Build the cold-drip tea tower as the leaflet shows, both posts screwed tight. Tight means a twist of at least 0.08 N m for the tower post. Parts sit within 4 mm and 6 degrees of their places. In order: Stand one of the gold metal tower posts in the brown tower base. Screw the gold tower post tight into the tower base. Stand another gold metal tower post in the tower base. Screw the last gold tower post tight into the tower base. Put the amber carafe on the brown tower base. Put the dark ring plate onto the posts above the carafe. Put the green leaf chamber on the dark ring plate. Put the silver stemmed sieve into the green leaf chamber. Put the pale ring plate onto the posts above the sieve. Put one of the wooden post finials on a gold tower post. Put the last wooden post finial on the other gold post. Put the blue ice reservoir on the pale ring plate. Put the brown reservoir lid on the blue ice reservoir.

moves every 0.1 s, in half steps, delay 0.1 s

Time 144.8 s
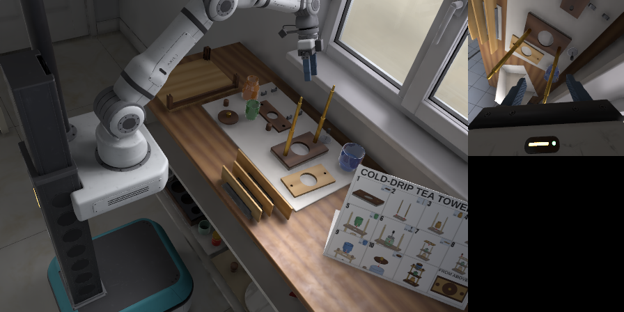C545 R589710558524588459539530587075e503634528

R480508513482466510500
R480508513484464512500
R480508513484464512500
R482510514482464512500
R480510517482466512500
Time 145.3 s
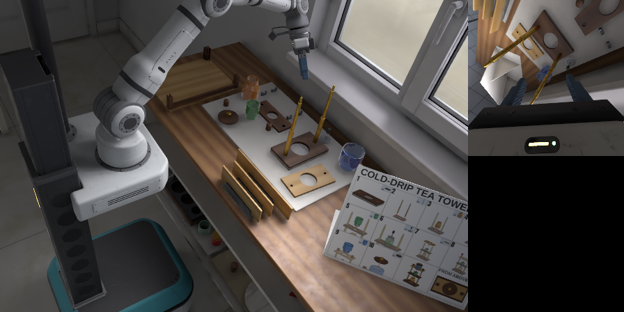C545 R584712561529584455507545589075e500633530

R480510517482466512500
R480510515482466512500
R480510517482466510500
R480510517482466512500
R481510519482466512500
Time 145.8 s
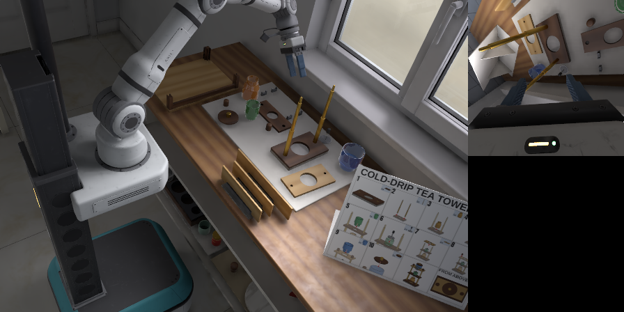C545 R580714565535580451477558578075e497633534

R481512519482466512500
R481512519482466512500
R479510519482466512500
R479512519480466511500
R481512523480466511500
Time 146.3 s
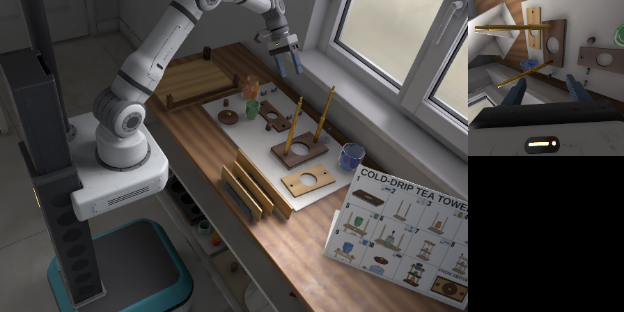C545 R575717569541576451449564557075e493633537

R481514523480468513500
R481512523480468513500
R479514523480468511500
R477514525480466511500
R477514525480466513500
